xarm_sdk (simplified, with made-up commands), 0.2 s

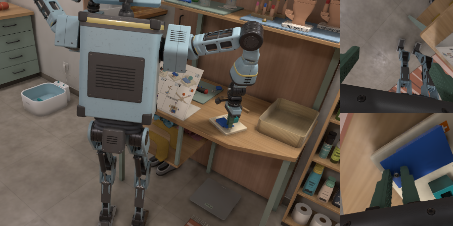R 48 -564 52, 0 -1 -100, 97 26 -1, 15. L 380 261 358, 0 0 -100, 0 -100 0, 110. Base. Camera -1281 -305 900, 85 4 -53, 10 -99 8
right.set_servo_cartesian([47.8, -563.6, 52.3, -179.7, 0.8, 104.9])
right.set_gripper_position(115)
left.set_servo_cartesian([379.7, 261.2, 357.6, 180.0, 0.0, 0.0])
left.set_gripper_position(850)
base.move(0.0, 0.0, 0.0)

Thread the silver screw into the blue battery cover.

right.set_servo_cartesian([47.8, -563.6, 52.3, -179.7, 0.6, 133.5])
left.set_servo_cartesian([379.5, 261.3, 357.6, 179.9, 0.1, 0.0])
